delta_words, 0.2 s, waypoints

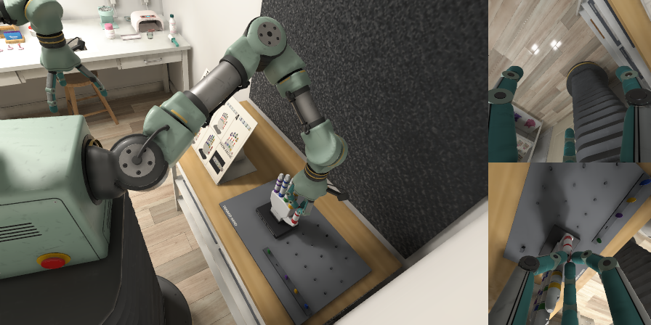R 235 638 454, 0 100 0, -85 0 -52, 8, tips 0 -13 146, 10 7 145, -10 6 145. L -468 484 709, 0 100 0, 96 0 27, 142, tips 0 82 147, 71 -41 147, -71 -41 147. Base. Camera 820, 8 71 70, 99 -11 0

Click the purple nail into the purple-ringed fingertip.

R left 2 up 24 near 11 open 15t500493500i506504500m492504500 L right 0 B500500500
